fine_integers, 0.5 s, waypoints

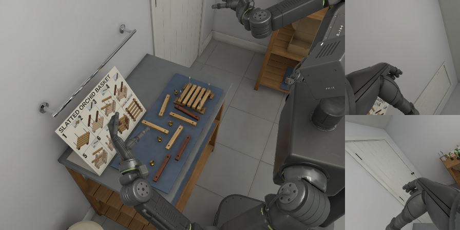R 432 -408 629, 98 -14 -13, -15 -99 -4, 81, tips 13 -10 103, 18 89 104, 3 90 105, -11 90 102, -24 88 86. L 571 114 509, -7 -99 15, -95 2 -30, 81, tips 13 10 103, 18 -89 104, 3 -89 105, -11 -90 102, -24 -88 86. Base. Camera 303 545 1195, 19 -57 -80, -95 -30 0
43199,-40822,62895,22995,-2095,20226,8060,1253,-1035,10329,1775,8898,10427,330,8962,10528,-1055,8990,10218,-2364,8785,8576,57118,11444,50860,8959,-13183,14591,8060,1263,1030,10332,1775,-8899,10427,334,-8948,10526,-1057,-9013,10209,-2361,-8787,8574,0,0,0

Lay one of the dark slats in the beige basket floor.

42528,-40672,63184,22935,-2090,20287,8060,1252,-1034,10329,1776,8898,10428,330,8961,10528,-1056,8989,10218,-2365,8784,8576,56513,11588,51130,8925,-13214,14628,8060,1263,1029,10332,1775,-8898,10428,334,-8947,10526,-1057,-9014,10208,-2361,-8787,8574,2328,-606,0
